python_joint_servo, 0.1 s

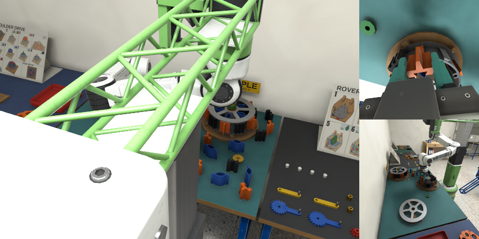R joints -108 78 102 93 -77 -78 -25, 575 398 138, 1 0 -100, 61 -79 1, 45. Torso joints 538. Base. Camera -443 -203 984, 73 31 -60, 39 -92 0
arm.servo_j([-1.885, 1.361, 1.780, 1.618, -1.351, -1.368, -0.428])
arm.gripper.move(0.045)
torso.move(0.538)
base.move(0.000, 0.000, 0.000)

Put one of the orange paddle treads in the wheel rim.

arm.servo_j([-1.884, 1.354, 1.783, 1.613, -1.345, -1.364, -0.427])
arm.gripper.move(0.033)
